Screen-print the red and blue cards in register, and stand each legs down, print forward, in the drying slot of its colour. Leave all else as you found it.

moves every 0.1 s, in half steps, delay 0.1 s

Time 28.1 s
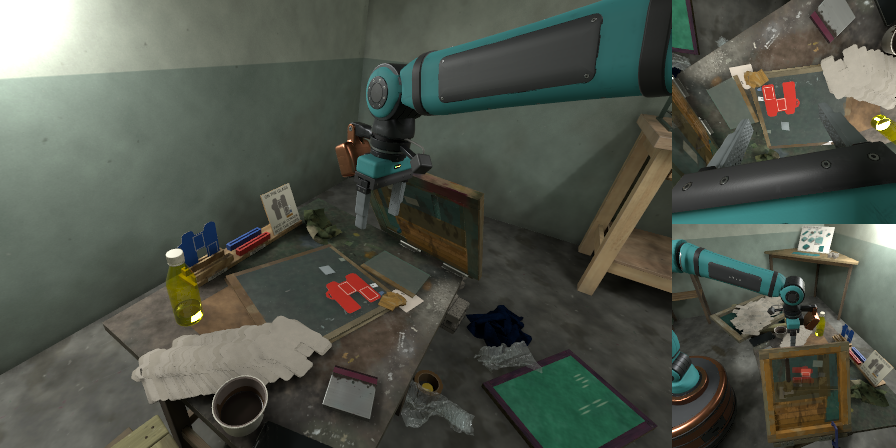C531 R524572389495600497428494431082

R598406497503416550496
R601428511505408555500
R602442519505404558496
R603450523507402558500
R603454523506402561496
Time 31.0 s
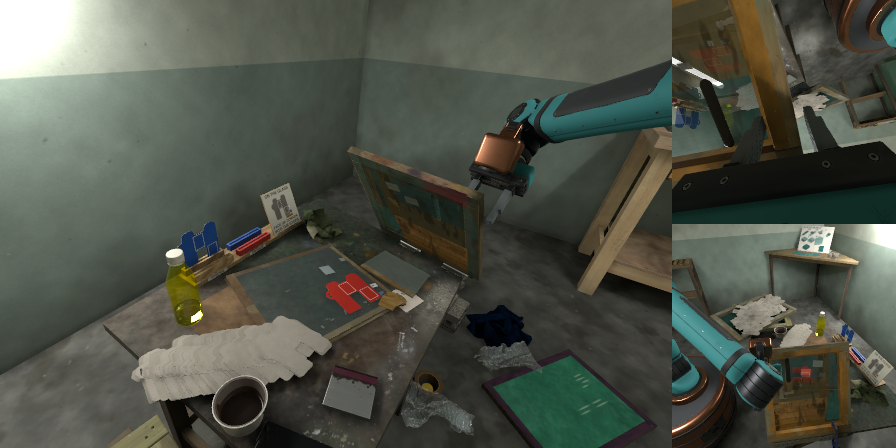C531 R570576395447568449569500428034

R503498494
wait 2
R495504487504500496500
R482516475510500490500
R464536457519500480500
R445558442528500471500
R435576432533500465500
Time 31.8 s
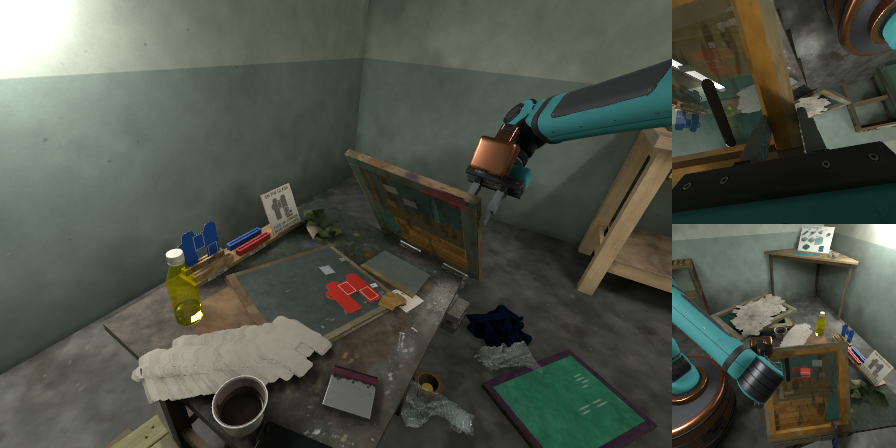C531 R567579392450573453569500428034

R432590430536500462500
R433598431537500461500
R438606435537500461500
R442612439537502461500
R448616445536500462500
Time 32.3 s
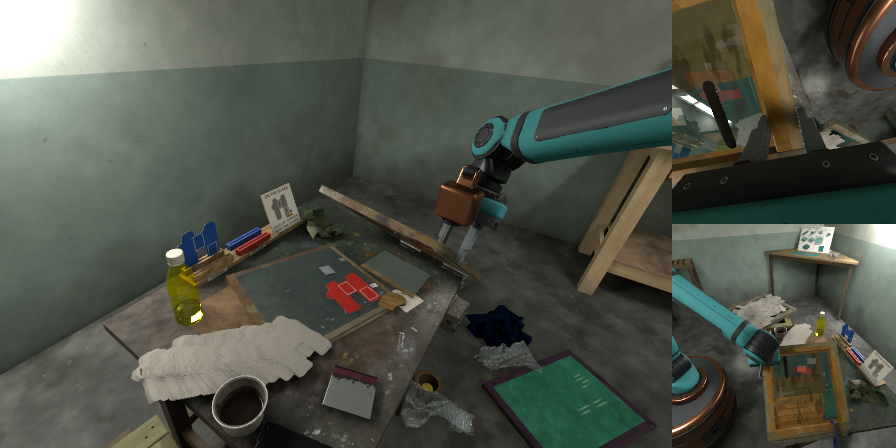C531 R554599380474593475569500428034

R454620450536500462500
R461624457536500462500
R467628463536500462500
R474630469536500462500
R480620475532500467500
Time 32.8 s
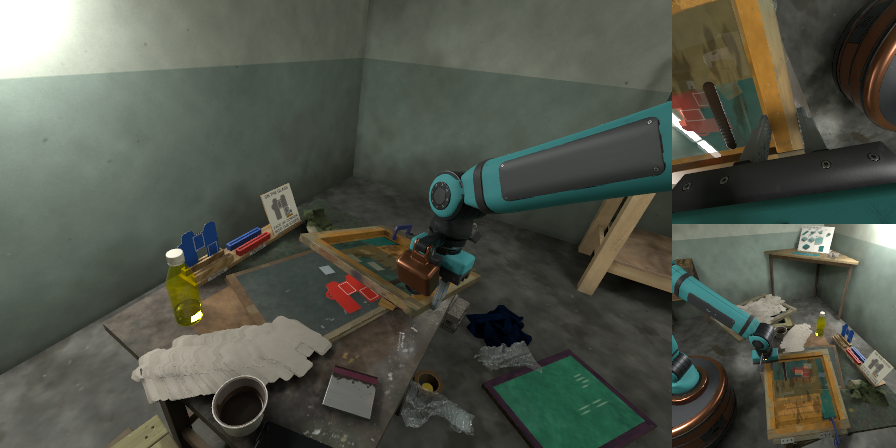C531 R547623373499600499569500428034

R487598482526500473500
R490570488518500481500
hold
R494516492
hold
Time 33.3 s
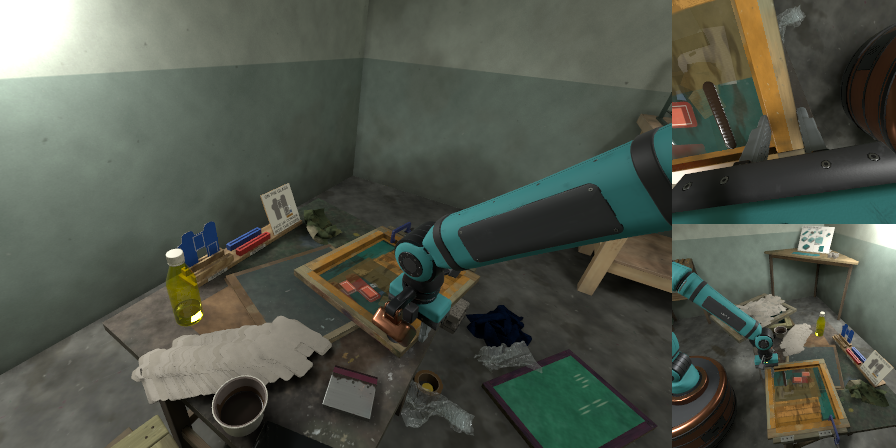C531 R546636372513598512569500428034

hold
hold
hold
R496496493499500501528
hold
hold
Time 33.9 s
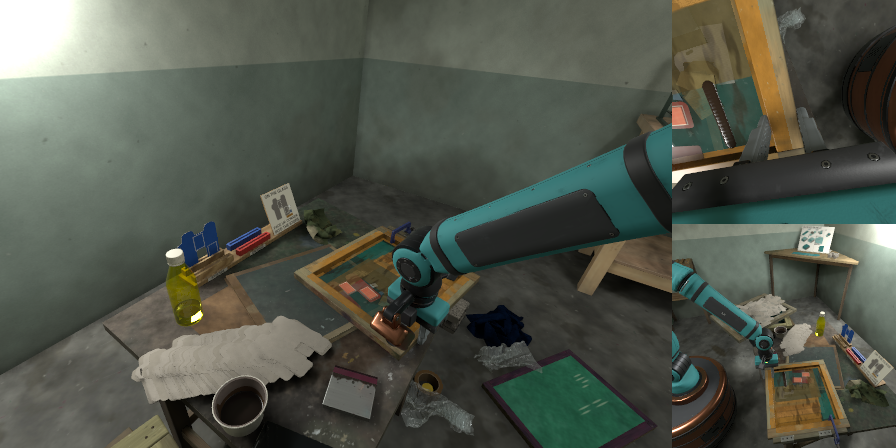C531 R545637371513598512569500428057

R500498497
R499484496
R494458492
R471444472504490498540
R439448445507474496540
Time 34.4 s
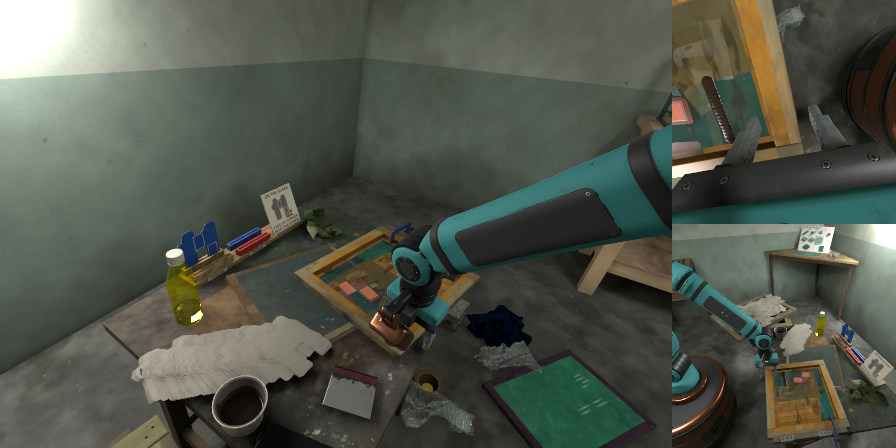C531 R544634370512599512569500428063

R405466417510458496538
R383486399510448493500
R374496392510444494500
R370502390512442493500
R383504400511446495500
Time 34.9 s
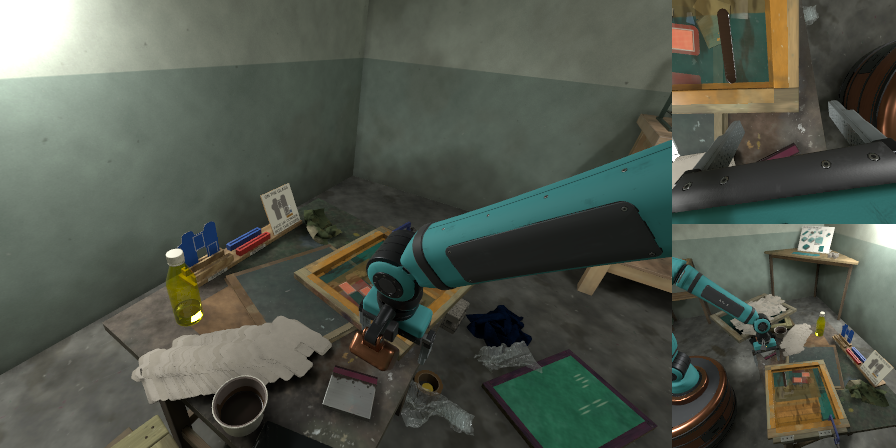C531 R524629353512597522588501452110

R404504416509456495500
R433502440505468498500
R461500466
R482500483
hold
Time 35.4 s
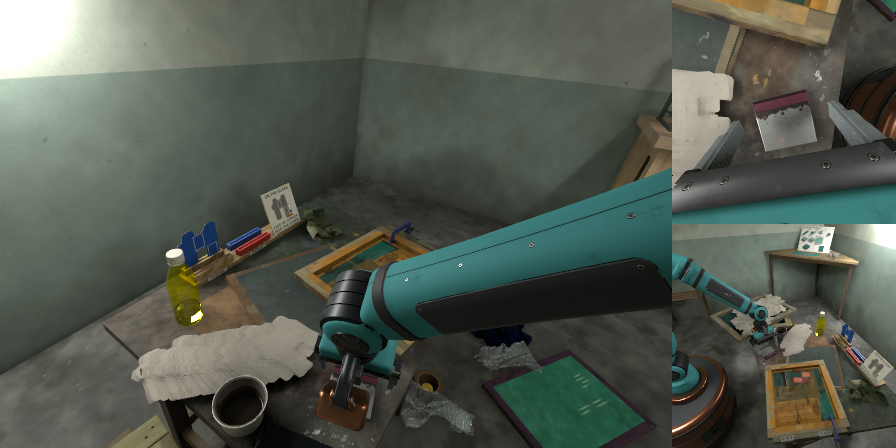C531 R511630342509595529596500471110

hold
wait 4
R502498501
hold
hold
R504518507
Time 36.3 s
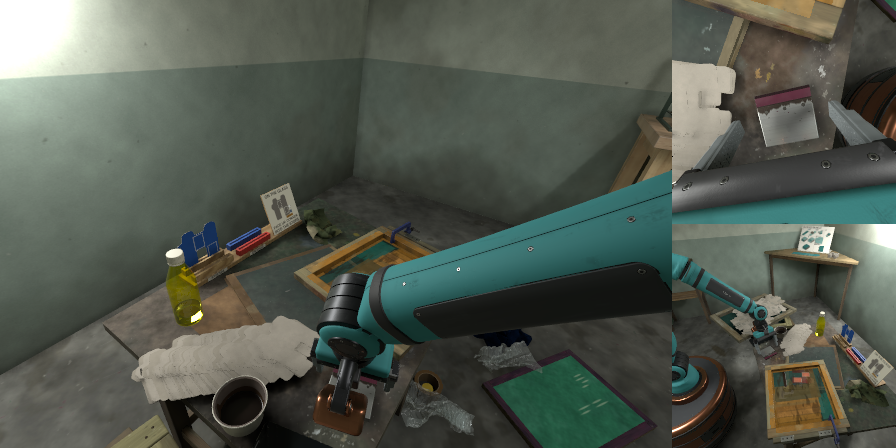C531 R511630342508596528596500472110

R506538513500502500500
R508554519
R507554517
R505538511
R504522505
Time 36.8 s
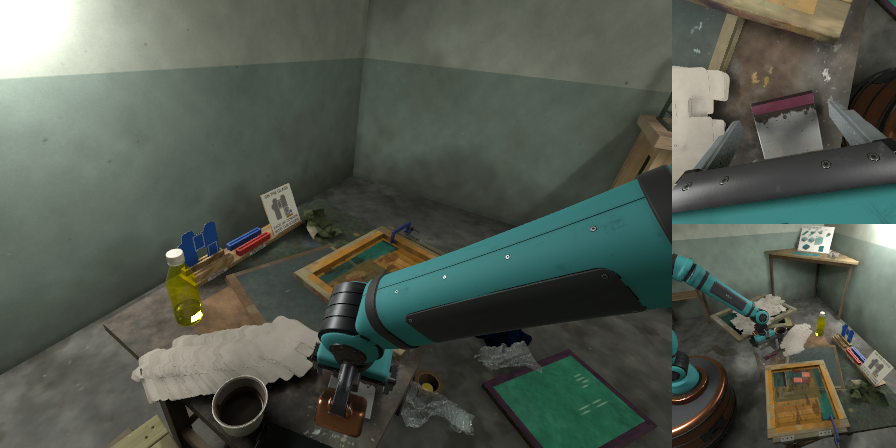C531 R512638345509596528596500471110

hold
hold
hold
R502498499
R502498499500500500460
R502498499500500500460
